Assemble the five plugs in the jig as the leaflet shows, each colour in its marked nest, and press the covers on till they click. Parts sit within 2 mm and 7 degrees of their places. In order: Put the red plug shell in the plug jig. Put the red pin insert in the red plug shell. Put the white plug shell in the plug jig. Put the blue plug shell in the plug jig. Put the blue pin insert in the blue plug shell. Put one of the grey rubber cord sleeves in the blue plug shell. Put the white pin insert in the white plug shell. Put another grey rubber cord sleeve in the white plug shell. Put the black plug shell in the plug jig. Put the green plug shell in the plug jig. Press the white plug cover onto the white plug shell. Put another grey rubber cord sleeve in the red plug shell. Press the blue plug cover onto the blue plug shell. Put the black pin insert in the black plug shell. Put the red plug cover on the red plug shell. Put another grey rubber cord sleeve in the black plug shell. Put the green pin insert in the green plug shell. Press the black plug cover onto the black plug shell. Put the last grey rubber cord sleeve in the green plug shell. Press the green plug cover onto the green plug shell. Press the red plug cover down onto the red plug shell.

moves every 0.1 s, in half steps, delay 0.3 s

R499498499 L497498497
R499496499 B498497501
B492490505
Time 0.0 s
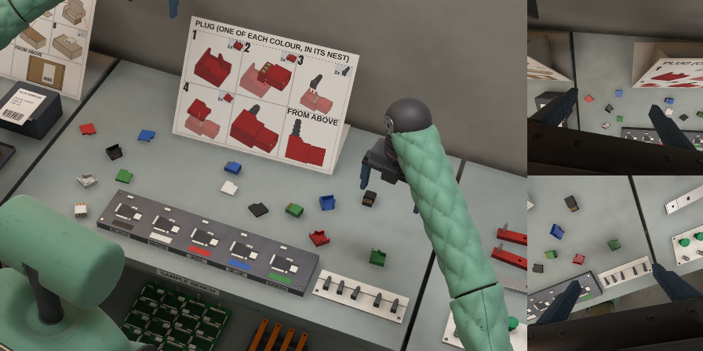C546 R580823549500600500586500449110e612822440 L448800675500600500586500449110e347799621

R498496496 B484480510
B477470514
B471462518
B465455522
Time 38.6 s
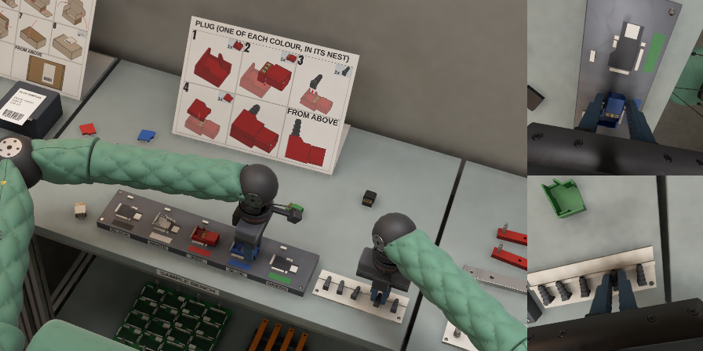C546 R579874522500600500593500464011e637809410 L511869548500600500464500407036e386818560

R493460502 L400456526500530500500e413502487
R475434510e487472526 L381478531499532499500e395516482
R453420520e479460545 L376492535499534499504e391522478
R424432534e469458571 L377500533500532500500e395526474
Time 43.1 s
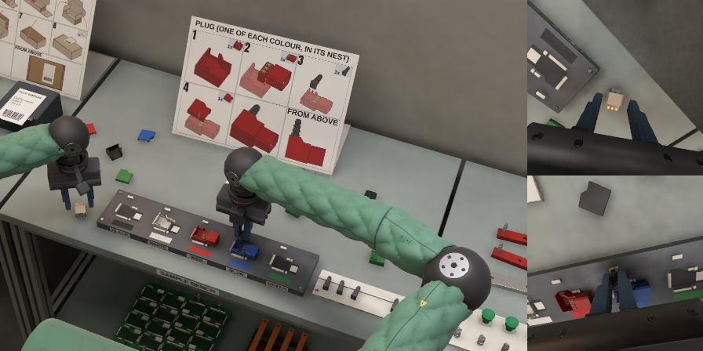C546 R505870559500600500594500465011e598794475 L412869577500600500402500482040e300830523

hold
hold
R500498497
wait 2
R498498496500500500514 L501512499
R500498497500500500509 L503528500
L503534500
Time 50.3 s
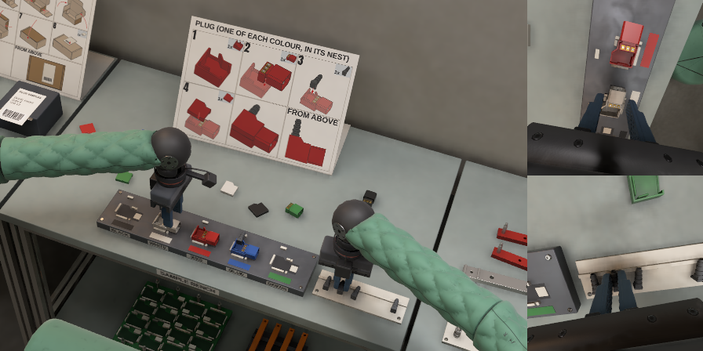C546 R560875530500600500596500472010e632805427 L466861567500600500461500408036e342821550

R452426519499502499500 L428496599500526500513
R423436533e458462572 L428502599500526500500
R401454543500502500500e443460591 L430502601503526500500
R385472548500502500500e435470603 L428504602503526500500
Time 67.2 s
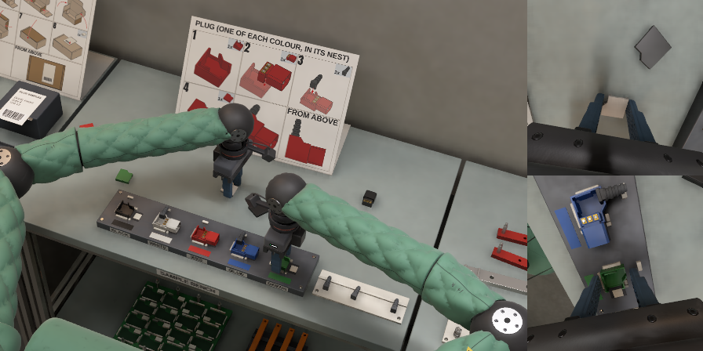C546 R527871543500600500541500591045e618808456 L499877600500600500456500410035e378827561

R511446494500522500500
R528444487500546500500e507474477 L499496499
R548458479500562500500 L499484499e514496502
R564478473500570500500 L497470495
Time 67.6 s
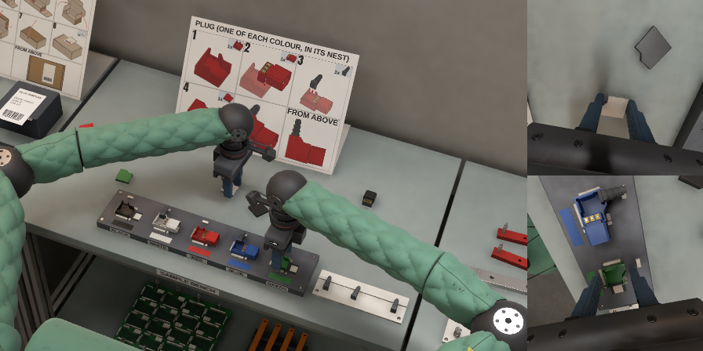C546 R527867543500600500541500591045e618806456 L499877601500600500456500410035e379827561

R572492470500574500500 L482454481
R573498469500576500476 L464448465500498500500
R572498470500576500500e528508447 L443444450
R571498472500574500500e525504447 L431448436499498499500e435484486
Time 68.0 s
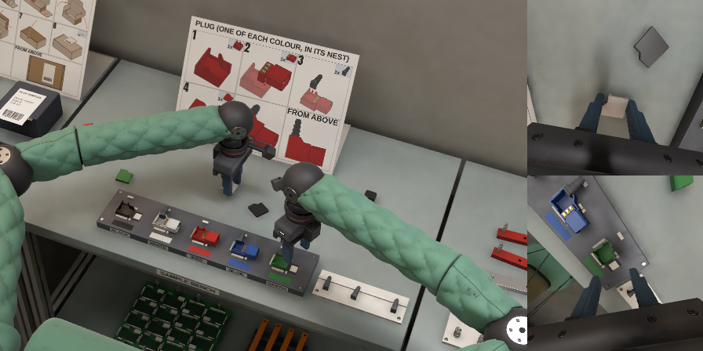C546 R536859539500600500574500567045e622801446 L498874600500600500456500410035e378825560

R569500470500574500500e524506449 L425450431499496499500e431484482
R569502470499574499500e522510450 L423456430e429490480
R566512473499572499500e519514458 L422472428499498501500e429500477
R557524478500566500500e518518465 L422488428499496501500e428506473
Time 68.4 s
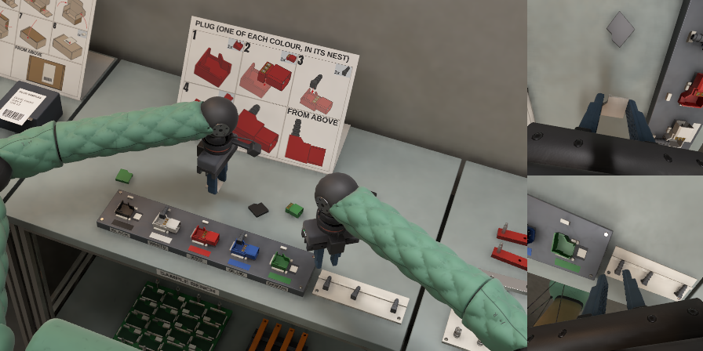C546 R552859533499600500598501518021e629802432 L488864591500600501457501410035e366821558

R536532486501550499500 L425506434e433512476
R517530493501532499500 L436520443e442518478
R503518497499516499500 L454528462
R500506497 L475528480
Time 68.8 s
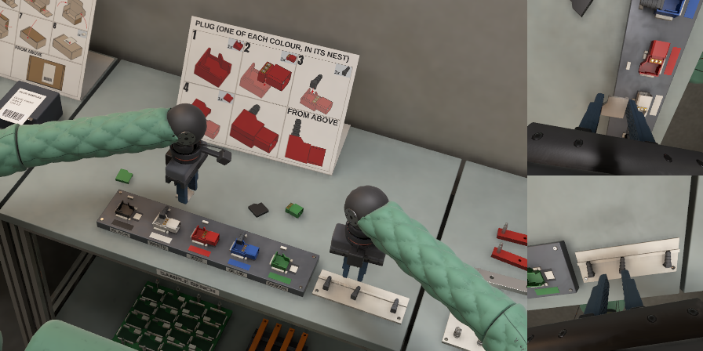C546 R566862527499600500594501467021e634804420 L472858577500600501459501409035e349819553

R499498499500500500500 L490520491
L497512495
L500504497
hold
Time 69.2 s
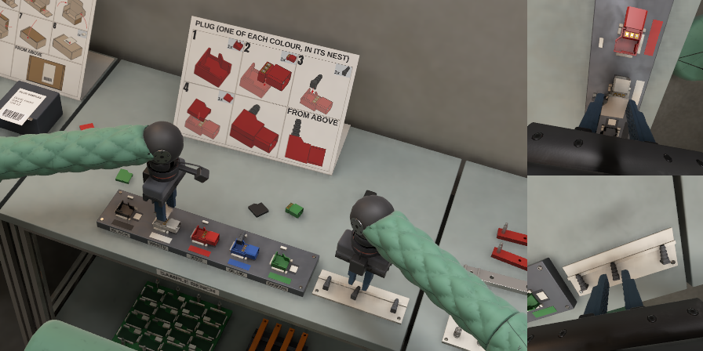C546 R568867526500600500588500453021e634806419 L462863569500600500460500409035e338822549

R499498499
hold
hold
hold
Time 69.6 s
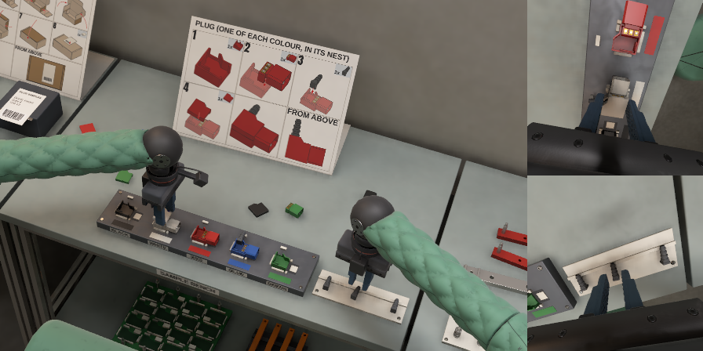C546 R568867526500600500588500453021e634806419 L462865568500600500460500408035e338823549

hold
R496496499
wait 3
L499502499500498500500
L497508497
L497510497
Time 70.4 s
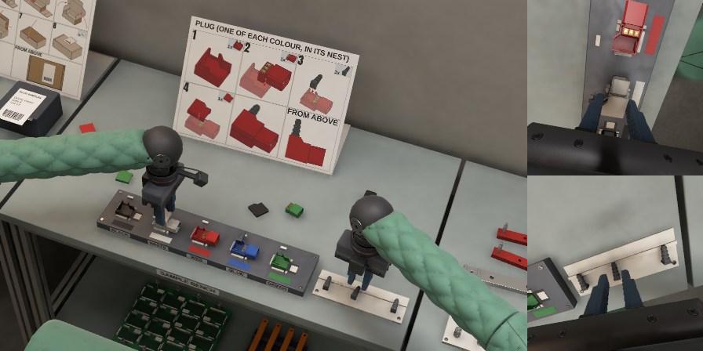C546 R568867526500600500588500453021e634806419 L462865568500600500460500409035e338823549

L499508499
L499506499
L499506499
L500506497
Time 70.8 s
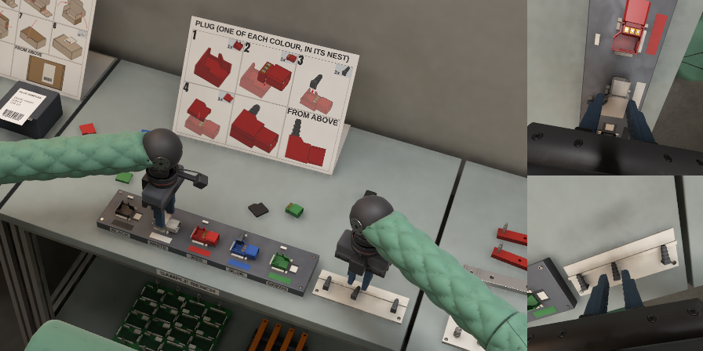C546 R568867526500600500588500453021e634806419 L462866568500600500460500408035e338824549

L501510499
L500514500
R500498500 L500518500
hold
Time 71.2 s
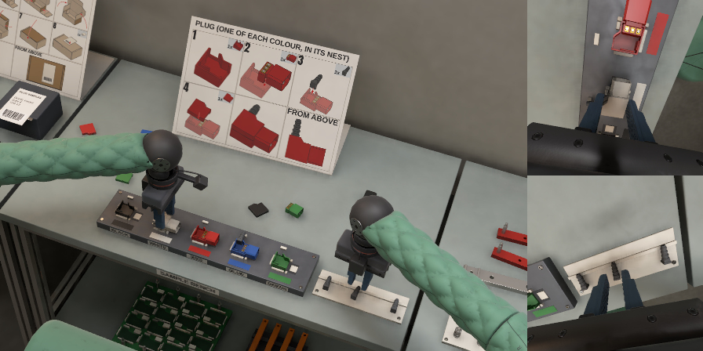C546 R568867526500600500588500453021e634806419 L462868568500600500460500408035e337825549

hold
hold
R499512499 L500506500499500499514
R500528500 L500500500499500499510
R500534500 L500498500
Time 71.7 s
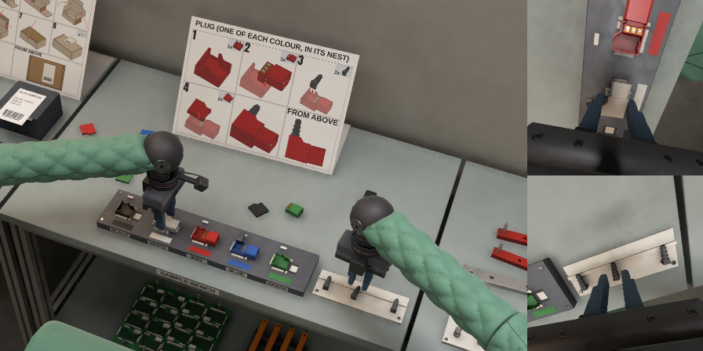C546 R568867526500600500588500453021e634806419 L462868568499600500460500408035e338825549

R499526499500500500479
R497512495
R498502496 L498494496
hold
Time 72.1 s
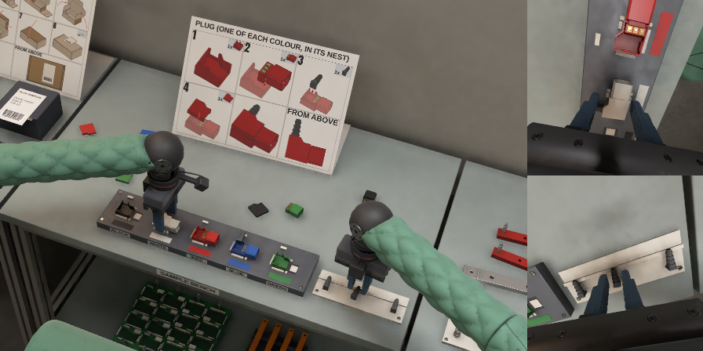C546 R568872527500600500588500453021e635808419 L462869569500600499461499408045e338825549

L499494499
L499482499
L497462500500502500500e509482502
L496438510500514500500
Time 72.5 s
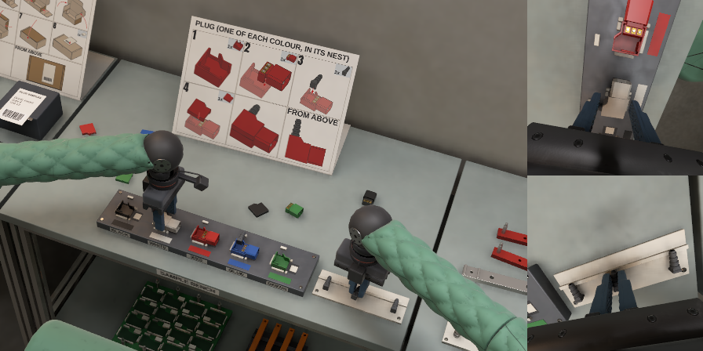C546 R568874526500600500588500453010e635809419 L462868568500600500460500408045e338825549

R497494497 L490422529500528500500
R499480499 L481438563500542500500
R494462500 L472464598500552500500
R479440508e484472524 L466490617500558500500e515508510
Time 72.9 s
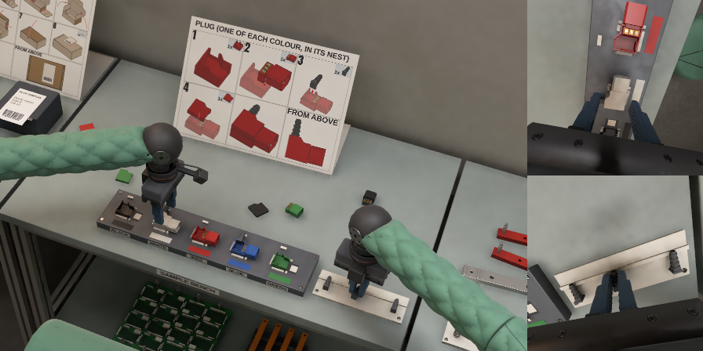C546 R568874526500600500588500453010e635809420 L462861569500600500457500410045e338821549

R457426518500498500500e476460543 L465502621501560499504e516510509
R426432533501496499500e463458572 L465506621501560499500e522512511
R401454543500496500500e453466595 L465508618503558500500e531514514
R386470551500496500500e443470610 L465510624503560500500e536512516
